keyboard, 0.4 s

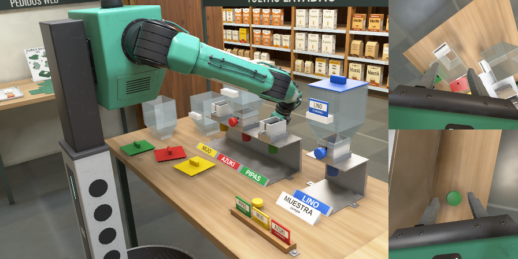R 294 642 1543, -33 91 26, 62 0 79, 59. L -207 349 1862, 1 100 0, 98 -1 -19, 60. Base. Camera 710, -3 36 93, 100 8 0

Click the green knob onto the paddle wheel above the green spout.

R> a2 f33 j1
